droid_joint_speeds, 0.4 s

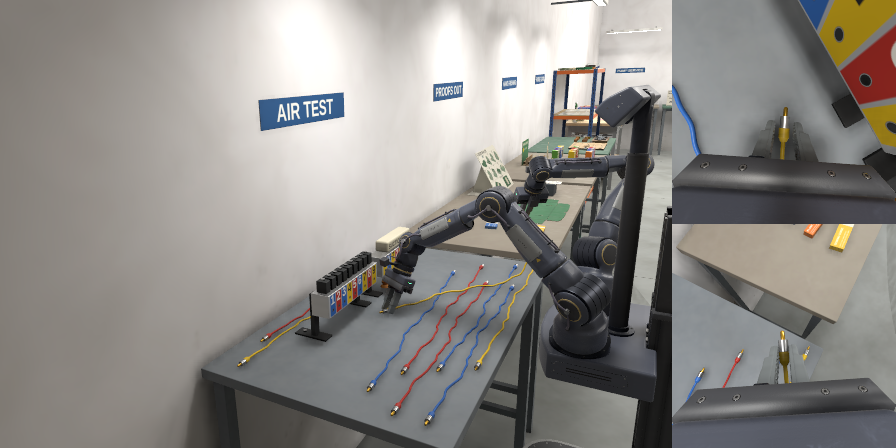R joints -49 -22 -29 118 -60 86 84, 325 -366 222, 28 -45 -85, -85 -53 0, 13. L joints -24 53 -27 74 -28 51 81, 622 219 15, 23 36 -91, 84 -54 0, 24. Torso joints 479. Base. Camera -42 1629 746, 50 -82 -27, -86 -51 -4

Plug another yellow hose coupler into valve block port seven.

[0.00, 0.00, 0.00, 0.00, 0.00, 0.00, 0.00, 1.00, 0.00, 0.00, 0.00, 0.00, 0.00, 0.00, 0.00, 1.00, 0.000, 0.000, 0.000, 0.000]
